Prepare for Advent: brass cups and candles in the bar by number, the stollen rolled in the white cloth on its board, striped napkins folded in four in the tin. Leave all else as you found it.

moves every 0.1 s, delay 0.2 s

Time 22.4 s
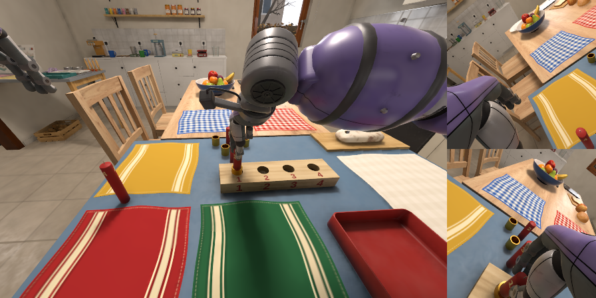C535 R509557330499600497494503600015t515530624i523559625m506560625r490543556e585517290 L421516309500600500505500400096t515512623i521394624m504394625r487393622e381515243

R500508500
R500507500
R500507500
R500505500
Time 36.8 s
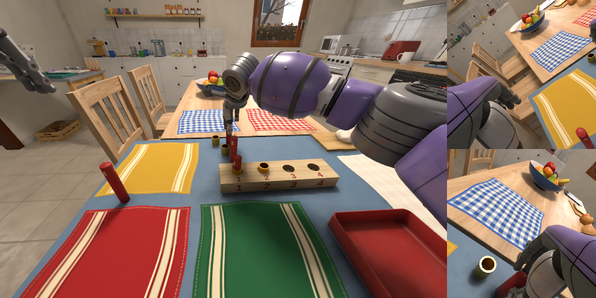C535 R505564374500600500494500600023t515527624i524564626m506567625r490540566e562523299 L421516309500600500505500400096t515512623i521394624m504394625r487393622e381515243

Rt500502500m500496500
Rt500499500i499499499m500496500
Rm500496500
Rm500495500
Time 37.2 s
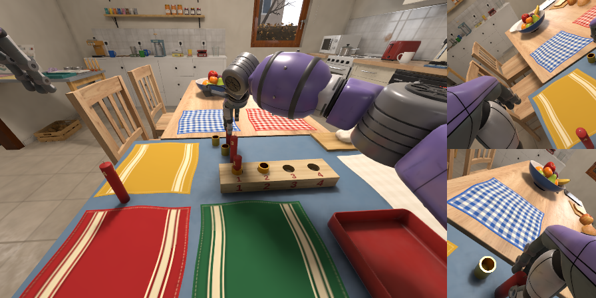C535 R505563374500600500494500600017t515529625i524560626m506562625r490540566e562523299 L421516309500600500505500400096t515512623i521394624m504394625r487393622e381515243

Rt500506499i500497500m500500499
Rt501513497i500494499m500499499r500500498
Rt501517496i499492498m500496498r500500497
Rt501513497
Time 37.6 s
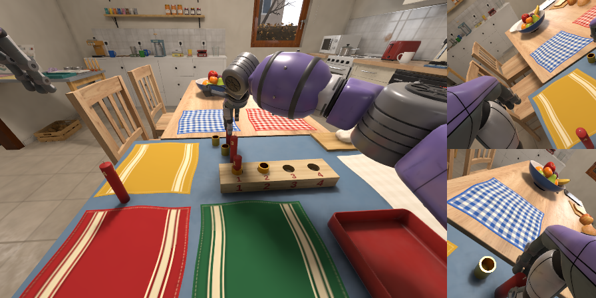C535 R505563374500600500494500600016t515528625i524559626m506560625r490540566e562523299 L421516309500600500505500400096t515512623i521394624m504394625r487393622e381515243

Rt501510498i499494498r500500497
Rm499495498r500500497
Rt502510497
Rr500501497
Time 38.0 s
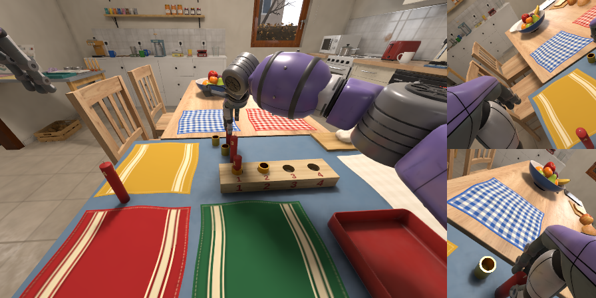C535 R505564374500600500494500600015t514530625i524559626m507561625r490540562e562523299 L421516309500600500505500400096t515512623i521394624m504394625r487393622e381515243

R500496500
R500490500
R502482499i498494498m500496498r500501498
R506476497
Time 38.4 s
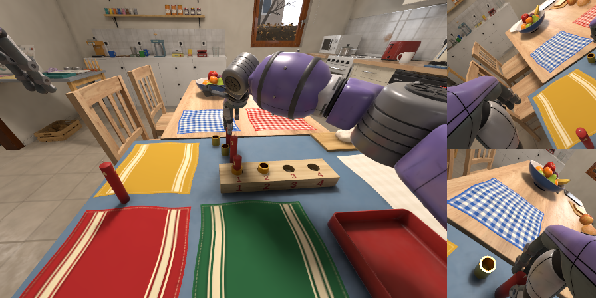C535 R505563374500600500494500600014t515530624i524559626m506560625r490541559e562522299 L421516309500600500505500400096t515512623i521394624m504394625r487393622e381515243

R516474493
R529477488r500501498
R537482482
R538484477
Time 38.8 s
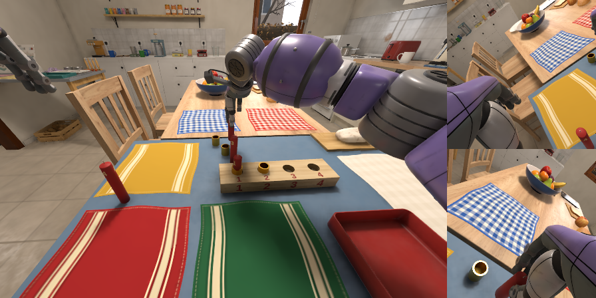C535 R509553372500600501494499600015t515530624i524559626m506560625r490542557e568518297 L421516309500600500505500400096t515512623i521394624m504394625r487393622e381515243

R533487470
R526490464t502513497i499492497
R517494458t502514496i499491497m500495498
R510497455t502515496
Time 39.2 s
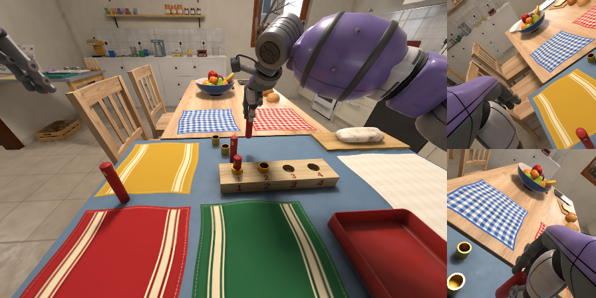C535 R523547362500600501494499600015t515530624i524559626m506560625r490543555e585516290 L421516309500600500505500400096t515512623i521394624m504394625r487393622e381515243

R505499453
R502501456
R501502461
R500503468
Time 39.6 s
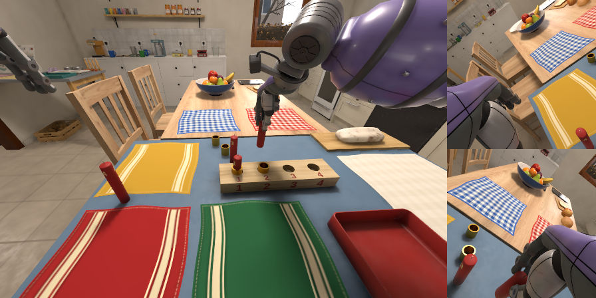C535 R528546344500600501494499600014t515530624i524559626m506560625r490543555e595516283 L421516309500600500505500400096t515512623i521394624m504394625r487393622e381515243

R500505478e507497493
R499508488
R500508495t502510498i498493498m500497499
R500506499499500500500
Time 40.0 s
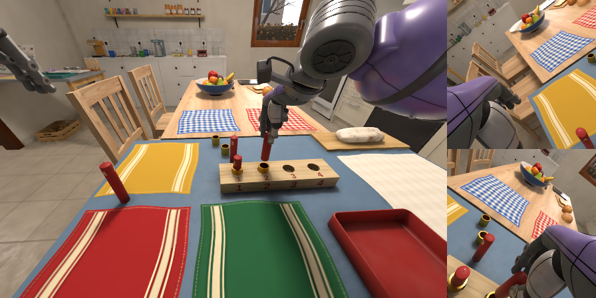C535 R528548332500600501494499600014t515530624i524559626m506560625r490543555e599516280 L421516309500600500505500400096t515512623i521394624m504394625r487393622e381515243

Ri498493497
R499500500t502510497
hold
hold
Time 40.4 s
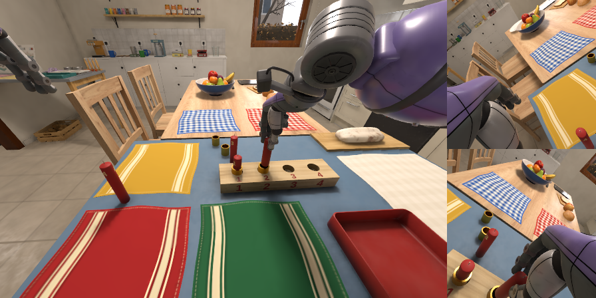C535 R528550332500600500494500600015t515530625i524559625m506560625r490543555e599516280 L421516309500600500505500400096t515512623i521394624m504394625r487393622e381515243

R500501501499500500500
R500501502497500499500
R500502502
R500502501
